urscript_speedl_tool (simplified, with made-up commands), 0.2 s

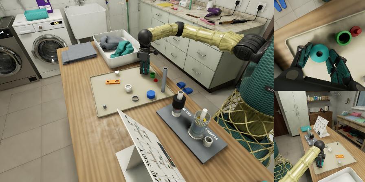R 38 583 862, 0 100 0, -27 0 -96, 55. Camera 612, -2 67 74, 100 3 0

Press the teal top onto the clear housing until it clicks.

speedl(in_tool([0.000, 0.000, 0.000, 0.00, 0.00, 0.00]), a=5)
rq_move(151)
